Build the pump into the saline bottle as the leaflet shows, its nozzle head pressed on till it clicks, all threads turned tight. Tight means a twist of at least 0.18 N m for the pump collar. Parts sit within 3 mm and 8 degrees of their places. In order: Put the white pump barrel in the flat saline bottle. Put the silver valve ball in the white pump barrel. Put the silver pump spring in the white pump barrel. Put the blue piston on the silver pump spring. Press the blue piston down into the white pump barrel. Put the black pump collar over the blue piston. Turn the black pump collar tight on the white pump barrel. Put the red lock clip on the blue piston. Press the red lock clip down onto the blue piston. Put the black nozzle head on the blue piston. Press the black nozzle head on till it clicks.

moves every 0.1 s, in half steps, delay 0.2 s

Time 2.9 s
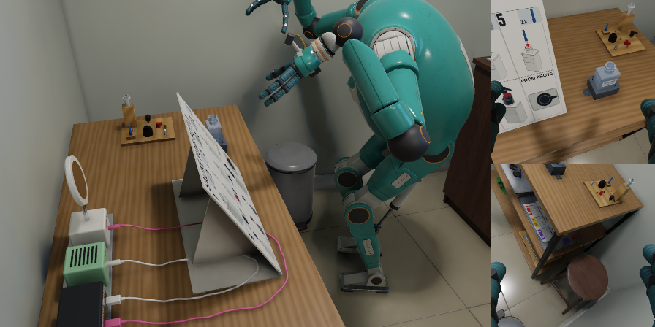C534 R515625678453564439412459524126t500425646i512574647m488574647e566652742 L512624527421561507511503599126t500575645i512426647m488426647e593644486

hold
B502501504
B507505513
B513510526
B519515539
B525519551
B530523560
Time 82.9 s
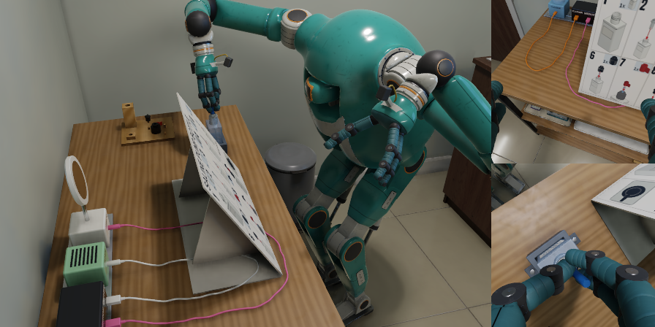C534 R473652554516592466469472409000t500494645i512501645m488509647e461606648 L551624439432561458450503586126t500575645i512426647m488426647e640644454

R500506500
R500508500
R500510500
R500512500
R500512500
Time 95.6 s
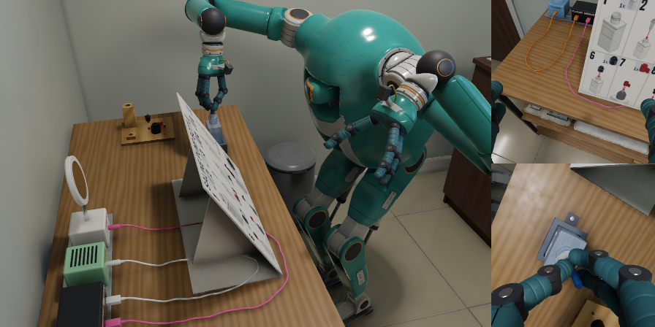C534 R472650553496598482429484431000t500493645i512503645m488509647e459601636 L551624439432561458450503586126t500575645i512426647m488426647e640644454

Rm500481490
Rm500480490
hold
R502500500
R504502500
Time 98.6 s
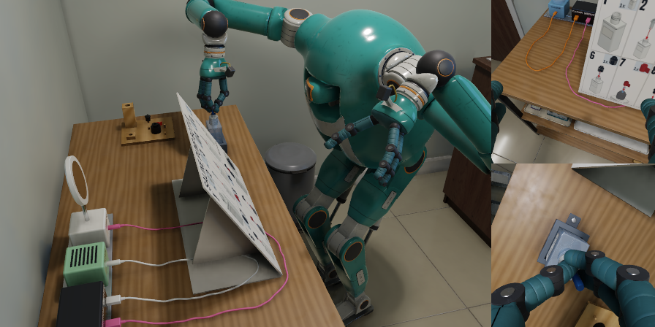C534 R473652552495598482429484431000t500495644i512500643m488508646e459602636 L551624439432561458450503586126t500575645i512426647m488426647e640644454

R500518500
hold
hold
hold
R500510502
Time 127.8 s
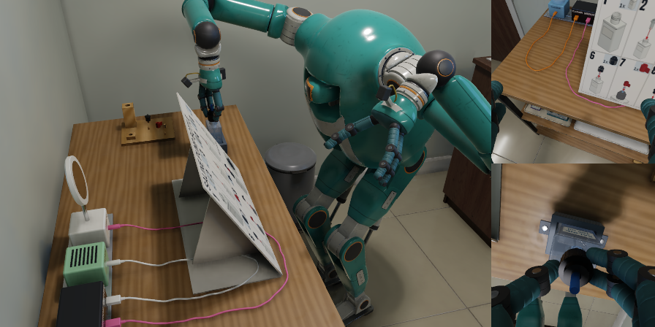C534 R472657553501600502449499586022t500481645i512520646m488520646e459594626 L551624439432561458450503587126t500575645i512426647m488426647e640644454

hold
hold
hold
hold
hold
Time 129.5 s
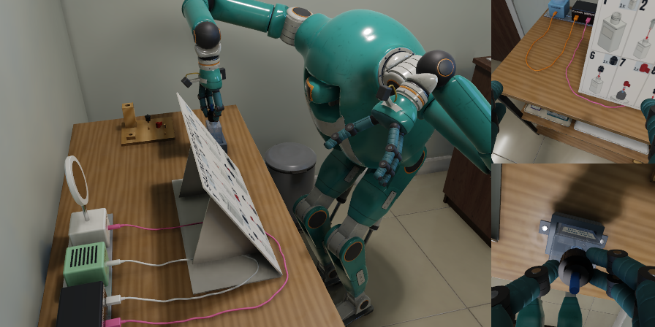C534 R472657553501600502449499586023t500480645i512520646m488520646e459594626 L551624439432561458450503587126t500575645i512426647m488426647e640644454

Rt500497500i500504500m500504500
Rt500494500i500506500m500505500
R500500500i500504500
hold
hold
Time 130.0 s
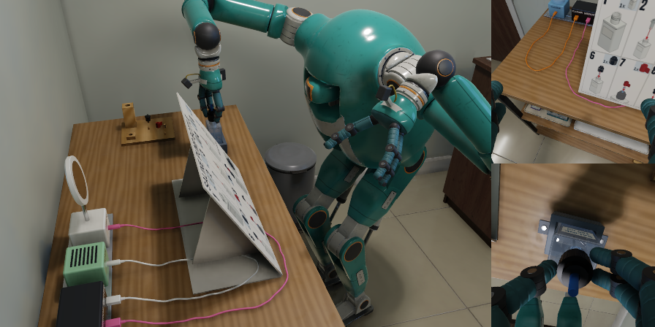C534 R472658553501600502449499586032t500476645i512525646m488525646e459594626 L551624439432561458450503586126t500575645i512426647m488426647e640644454

hold
R500500500500482502500e502494496
R500500500500460502500
R502500500500434500500
R502498502500410500500
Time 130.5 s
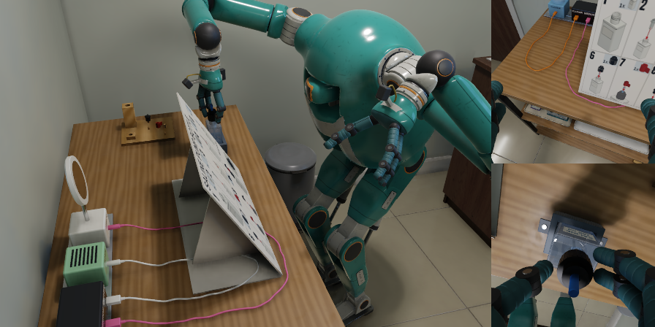C534 R472658553501600502444499583038t500472645i512527646m488527646e459593626 L550624439432561458450503587126t500575645i512426647m488426647e640644454

R502500502502400502500e498506500
R500500502502398502500
R500500502500396500500
R500500502500396500500
R500500504500396502500e500506506
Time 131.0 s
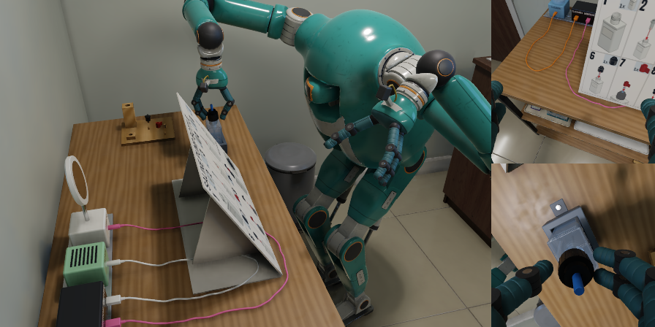C534 R472658554498600502400498507038t500472645i512527646m488527646e459595626 L551624439432561458450503586126t500575645i512426647m488426647e640644454

R500500502500398502500
R500500502502398500500
R498500502502396500500e498504506
R498500502500396500500
R498498502500396502500
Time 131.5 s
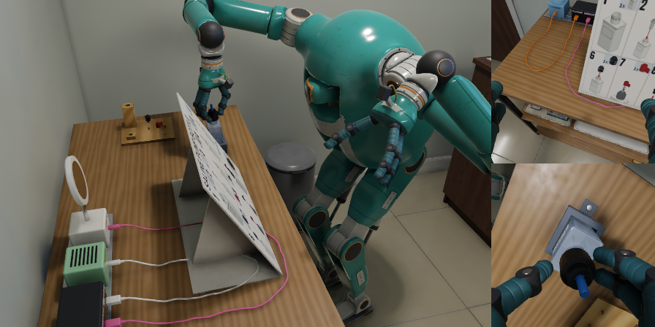C534 R472658554498600500439499421038t500472645i512527646m488527646e458598627 L551624439432561458450503587126t500575645i512426647m488426647e640644454

R498500500500398502500
R498500500500398500500
R496500500502396500500e500504500
R496500500502396502500
R498500498500396502500
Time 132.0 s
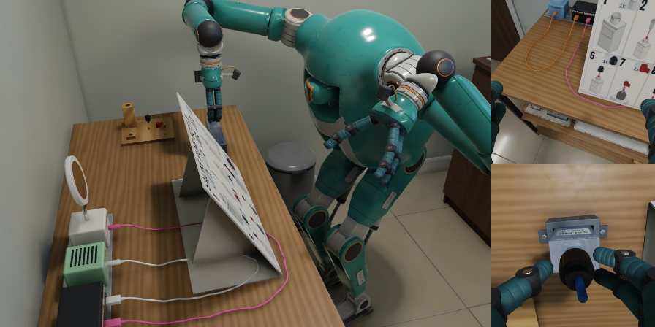C534 R472658555499600498531498405038t500472645i512527646m488527646e458601629 L550624439432561458450503586126t500575645i512426647m488426647e640644454

R500502498500398500500
R498498498500398502500
R498500498500396502500e498508496
R500500498500396502500
R500498498500398500500
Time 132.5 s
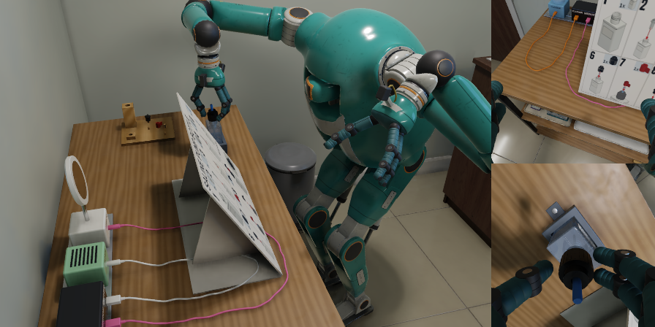C534 R471658554501600497596499473038t500472645i512527646m488527646e457604629 L550624439432561458450503587126t500575645i512426647m488426647e641644455

R500498496500396500500e498506494
R500500496502398502500
R502500498502398502500
R502500498500398502500e500502494
R502500500500414500500
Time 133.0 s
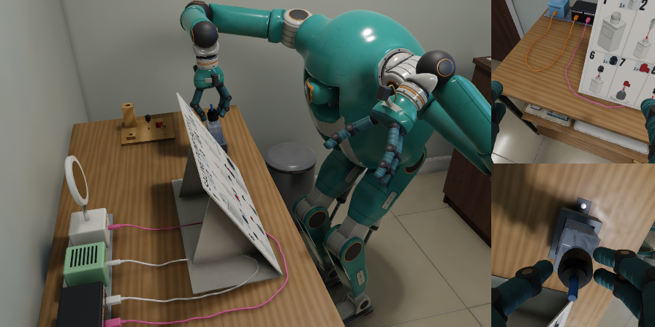C534 R471657553502600499582498557038t500472645i512527646m488527646e457606627 L550624439432561458450503587126t500575645i512426647m488426647e640644454

R502500500500436500500
R500502500500462500500
hold
hold
R500500498502500498500t500502500i500498500m500498500
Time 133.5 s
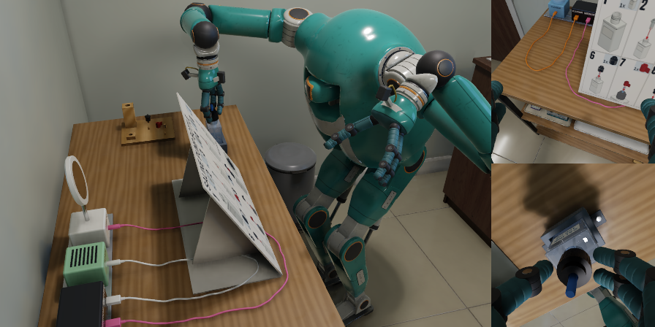C534 R471657553503600501527499596038t500472645i512527646m488527646e457607626 L550624439432561458450503586126t500575645i512426647m488426647e641644455

R500500498504500496500t500505500i500495500m500496500
R500498498504500494500
R498498498506500492500t500505500i500495500m500496500
R498498498506500494500t500505500i500495500m500496500
R498498498504500496500t500505500i500495500m500496500
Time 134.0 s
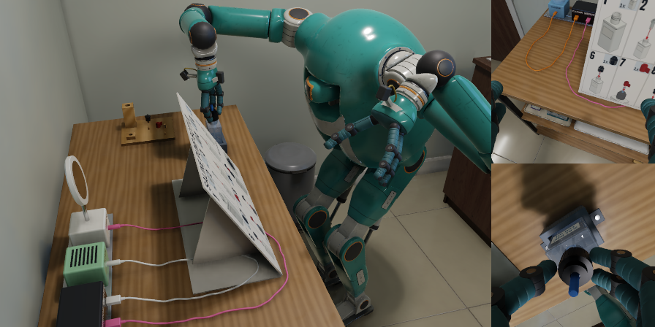C534 R471657553506600504526495597030t500476645i512523646m488524646e457607624 L551624439432561458450503586126t500575645i512426647m488426647e640644455

Rt500501500i500499500m500496500
Rt500502499i500498499m500499500
Rt500507497i500495498m500496499
Rt500513495i500491497m500493497
Rt500514495i500490497m500491497
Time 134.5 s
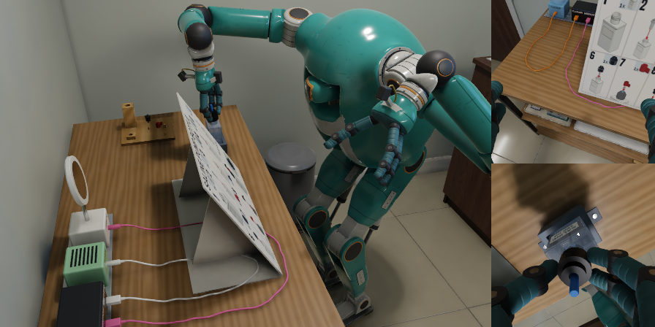C534 R471657553509599506525492596026t500478646i512521647m488521647e457607622 L550624439432561458450503587126t500575645i512426647m488426647e640644455

hold
Rt500512496i500489497
Rt500511496m500491497
R500500502498500500500
R502500504496500502500
R502498504494500506500
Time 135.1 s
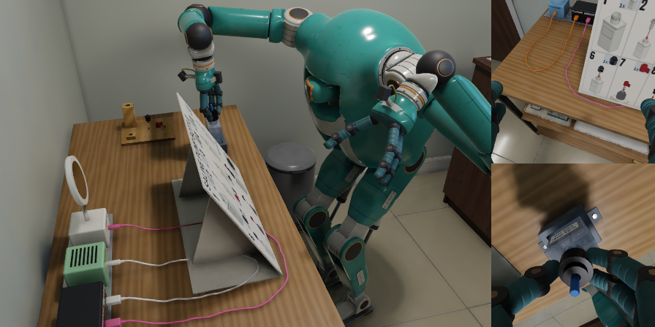C534 R471657553509599506525492596023t500481645i512520646m488521646e457607623 L551624439432561458450503587126t500575645i512426647m488426647e640644455

R502498502492500506500
R500500502494502506500
R502500502494502508500
R502500500496500506500
R500502500498500504500
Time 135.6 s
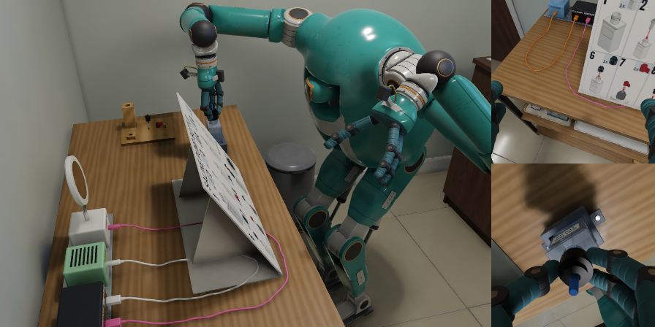C534 R471657553504600500526499596023t500481645i512520646m488521646e457607626 L551624439432561458450503587126t500575645i512426647m488426647e641644455

R500506500
hold
R500506500
hold
hold
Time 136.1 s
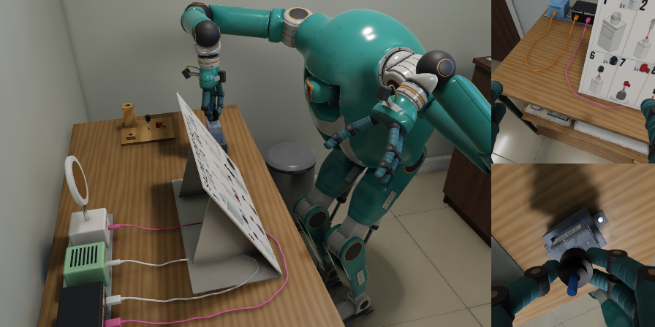C534 R472657553501600498526501596023t500480645i512520646m488521646e457607627 L551624439432561458450503586126t500575645i512426647m488426647e641644455

hold
hold
hold
hold
R500506502500520500500
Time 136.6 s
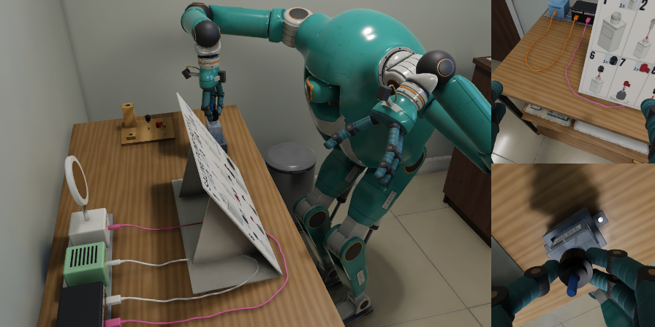C534 R472657553501600499526501596023t500480645i512520646m488520646e457607627 L551624439432561458450503587126t500575645i512426647m488426647e641644455

R500506502500546498500
R498506502500572498500e500494504
R498504502500594498500
R500504502500602498500
R500504502500604500500e502490504
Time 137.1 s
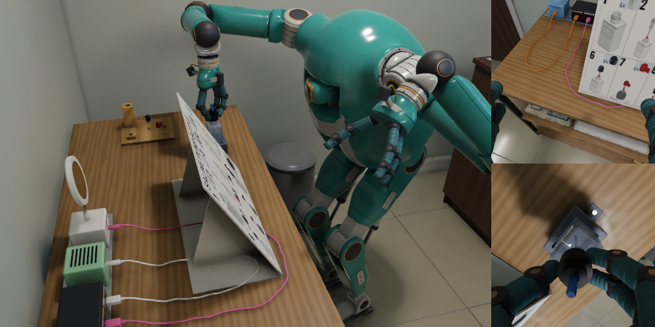C534 R471657554501600498562501578023t500480645i512520646m488520646e457606627 L551625439432561459450503587126t500575645i512426647m488426647e640644454

R500502502500604500500
R500500502500604498500
R500502502498602498500e502490502
R500502502500602500500
R502502502500602498500
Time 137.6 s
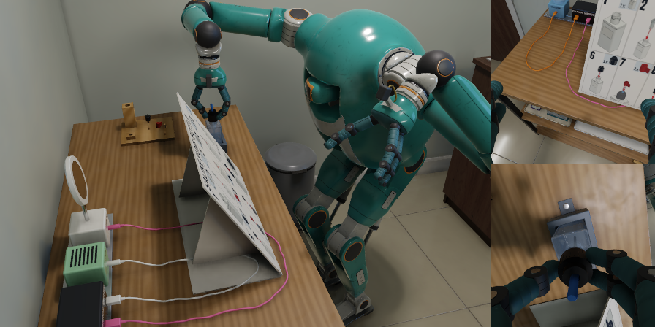C534 R471658554499600499600500491023t500480645i512520646m488520646e457605628 L551624439432561458450503586126t500575645i512426647m488426647e640644454

R502502502500604498500
R502500502500604498500e502488498
R502502500500604500500
R500502500498602500500
R502502500498604500500
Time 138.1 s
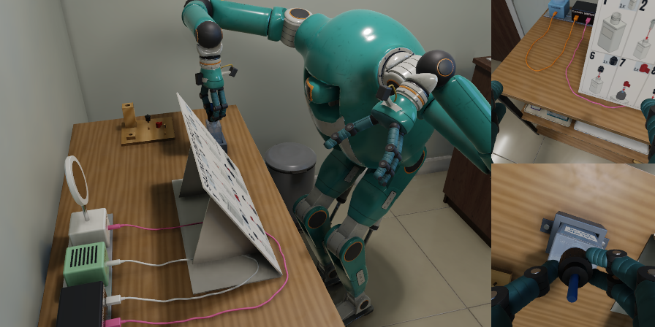C534 R472658554499600500549501413023t500480645i512520646m488520646e458602628 L550624439432561458450503586126t500575645i512426647m488426647e640644454

R502500500500604498500e502486496
R502500500500604498500
R500502500500604498500
R500502500498604500500
R502500498500602500500e500488498
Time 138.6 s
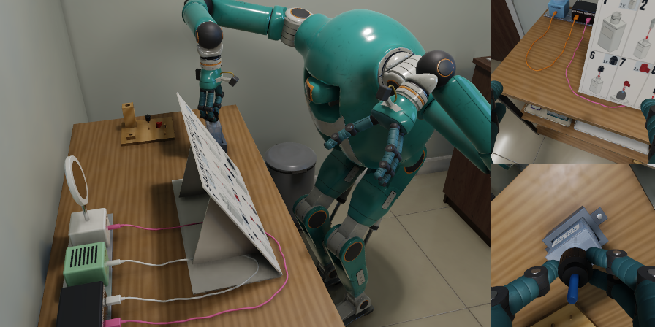C534 R472658554499600501464501407023t500480645i512520646m488520646e458599627 L551624439432561458450503587126t500575645i512426647m488426647e640644454

R500500498500602498500
R500502498500604500500
R500502498500604500500
R500500498498602500500e504486502
R498500500498602500500
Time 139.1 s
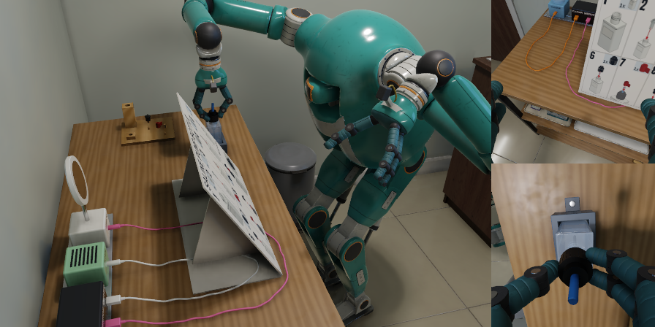C534 R472658554500600502403501478023t500480645i512520646m488520646e458597626 L551624439432561458450503586126t500575645i512426647m488426647e640644454

R498500500500602498500
R500500498500600498500
R500500498500582500500
R500500500500558500500e504486500
R500500500500532500500
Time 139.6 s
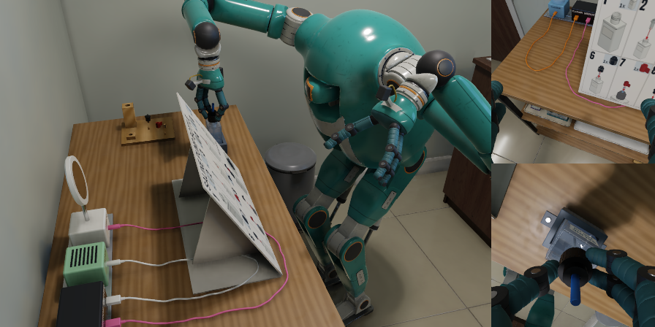C534 R472658553502600501426501567023t500480645i512520646m488520646e459595627 L550624439432561458450503587126t500575645i512426647m488426647e640644454

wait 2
Rt500509497i500492497m500494498
Rt500503499i500497499m500498499
Rt500499500i500501500m500501500
Rt500498500i500502500m500502500
Rt500497500i500503500m500503500
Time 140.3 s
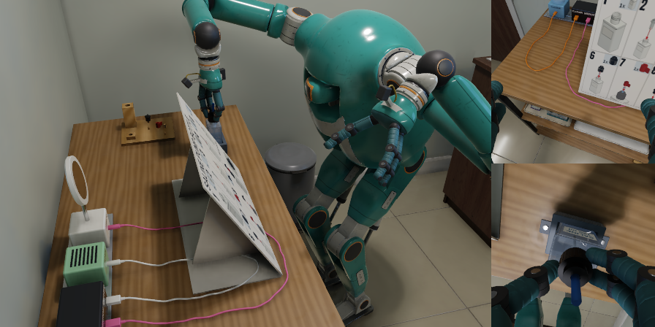C534 R472658553502600500447501585023t500480645i512520646m488521646e459593627 L551624439432561458450503586126t500575645i512426647m488426647e640644454

Rt500496500i500504500m500504500
Rt500494500i500505500m500504500
hold
hold
Rm500501501
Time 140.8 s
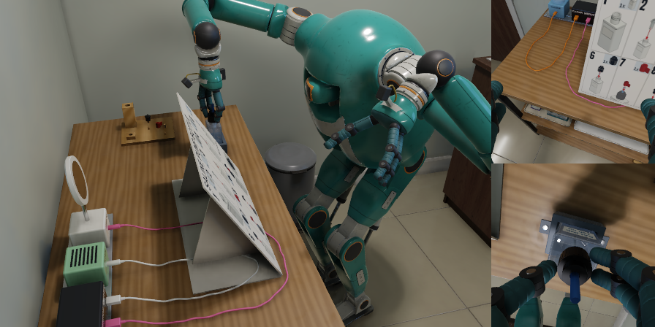C534 R472658553502600500447501585033t500475645i512524647m488525646e459593627 L551624439432561458450503587126t500575645i512426647m488426647e640644454

R500500500500496500500
R500500500500478500500
R500500500500456500500
R500500502500430500500
R500500502500408502500
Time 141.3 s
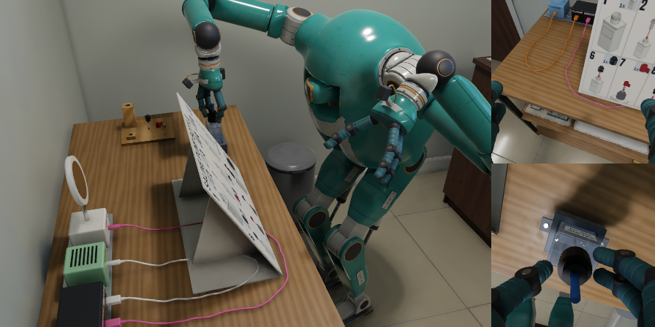C534 R472658553502600500437501578038t500472645i512527647m488527647e459593627 L551624439432561458450503587126t500575645i512426647m488426647e640644454

R502500502500398502500
R502502502500398500500e498508500
R500502500500398500500
R498500500500398502500
R500500502502398502500
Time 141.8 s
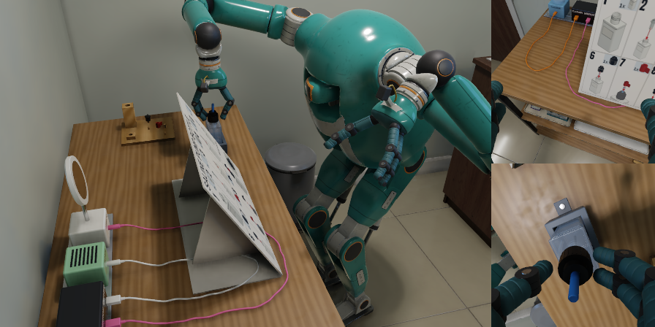C534 R472658554501600501400501501038t500472645i512527647m488527647e459596627 L551624439432561458450503586126t500575645i512426647m488426647e640644454

R500500502502398502500e498506500
R498500500500396500500
R498500502500396500500
R498498502500398502500e500502504
R498500502500398502500
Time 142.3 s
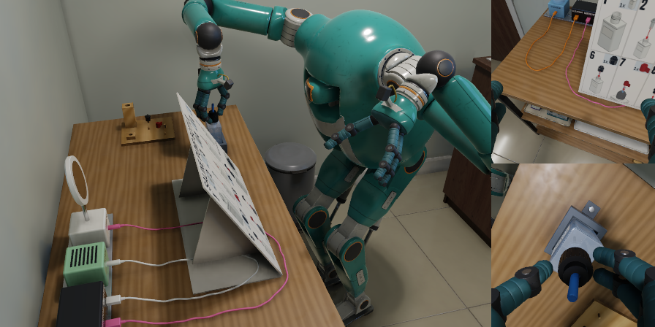C534 R472658554500600501443501418038t500472645i512527647m488527647e458599627 L551624439432561458450503587126t500575645i512426647m488426647e640644454

R500500500500396502500
R500502500502398500500
R498500498502398500500e498508502
R498500498500396502500
R498498500500396502500
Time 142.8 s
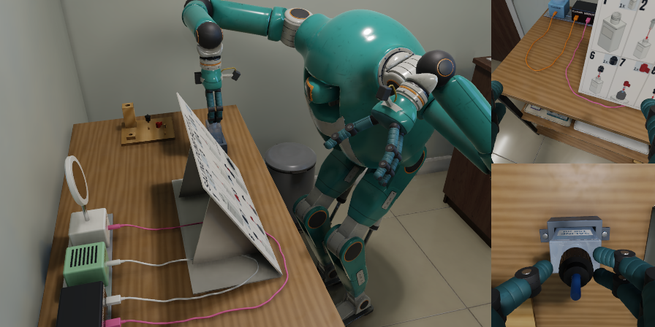C534 R472658554499600500535501406038t500472645i512527647m488527647e458602627 L551624439432561458450503587126t500575645i512426647m488426647e640644454

R500500500500396502500e500504502
R500502498500398500500
R500500498502396500500
R500500498502396502500
R500500498500398502500e500504500
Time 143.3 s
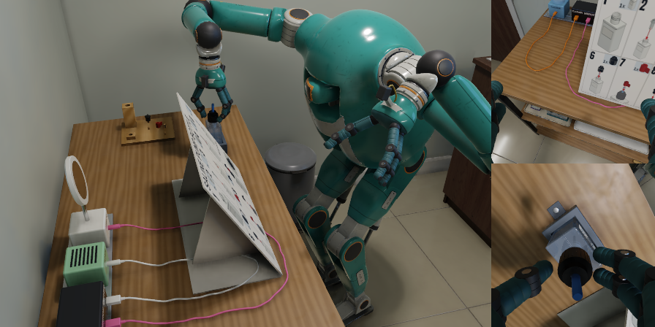C534 R471658554499600498597500477038t500472645i512527647m488527647e457603628 L551624439432561458450503587126t500575645i512426647m488426647e640644454

R500500500500398500500
R500500500500398500500
R502502498500396502500
R500500498500400502500
R500500498500418502500e498504500
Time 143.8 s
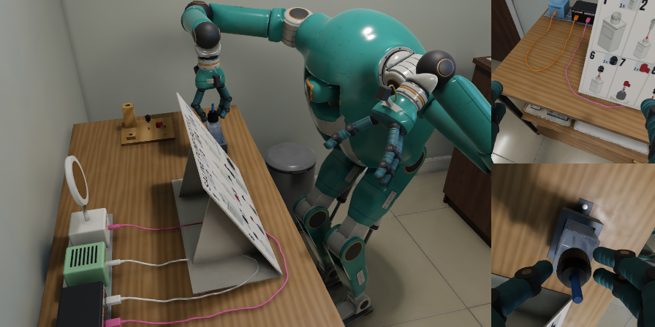C534 R471658554501600498574500567038t500472645i512527647m488527647e457606628 L551624439432561458450503586126t500575645i512426647m488426647e641644455

R500500500500442500500
R502498500500470500500
R500498500500490500500
R500502500
hold
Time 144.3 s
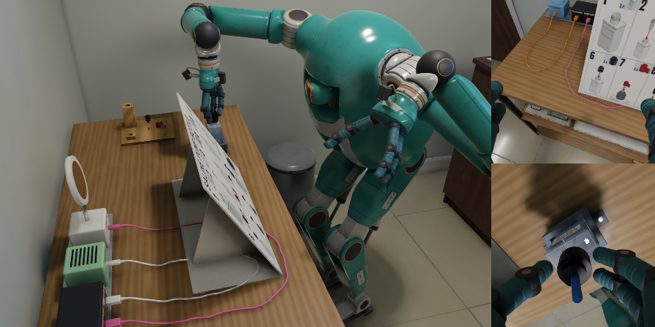C534 R472658553501600498527501596038t500472645i512527647m488527647e457608627 L551624439432561458450503587126t500575645i512426647m488426647e640644454

Rt500503501i500496500m500495500
Rt500504501i500495500m500494500
Rt500504500i500495500
Rt500506500i500495500m500494500
Rt500506500i500495500m500494500
Ri500495500m500494500
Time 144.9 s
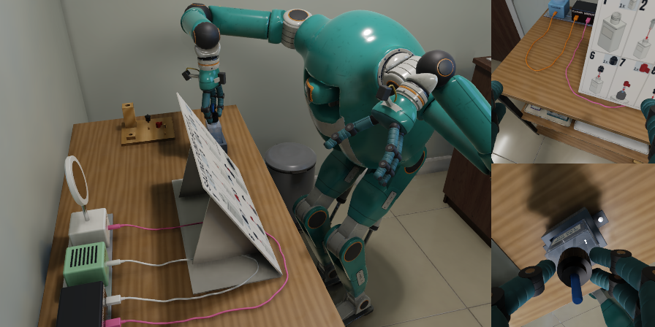C534 R472658553502600499527501596032t500474646i512524647m488523647e457608627 L551624439432561458450503587126t500575645i512426647m488426647e640644454

Rt500500499i500498500m500499500
Rt500513495i500491497m500490496
R500500500t500525488i500482492m500480491
Rt500534482i500475489m500473488
Ri500475489
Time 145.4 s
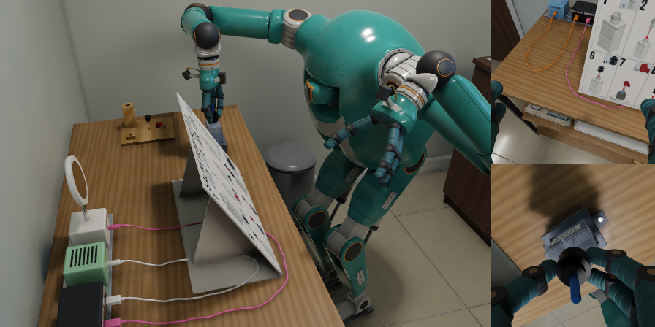C534 R472658553502600499527501596024t500478646i512519647m488519647e457608627 L551624439432561458450503586126t500575645i512426647m488426647e640644454

Rm500475489
Rt500531484
hold
R500500500500504500500
R500500500500522500500
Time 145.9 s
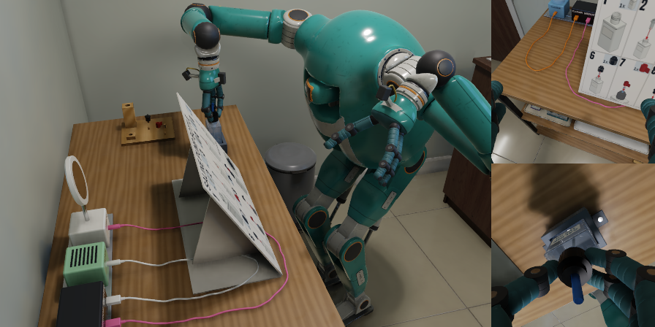C534 R472658553502600499527501596021t500480644i512519646m488518646e457608627 L551624439432561458450503586126t500575645i512426647m488426647e640644454

R500500500500544500500
R498500500500570500500e502488504
R498500500498592500500
R500500502498602500500
R500502502500602498500
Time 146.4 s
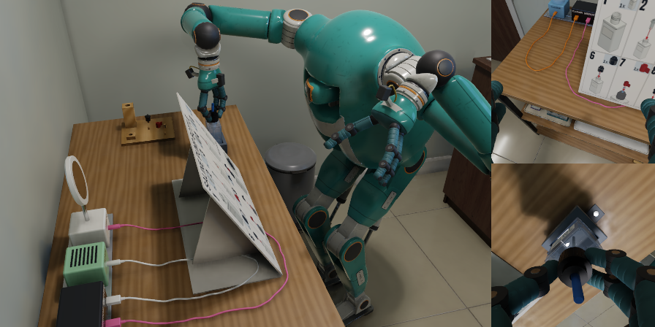C534 R471658553501600499556500583021t500480645i512519646m488518646e457607627 L550624439432561458450503586126t500575645i512426647m488426647e640644454

R498500500500602498500
R498500500500602500500e502484500
R500500502500604500500
R500500502500602500500
R500500502500602500500
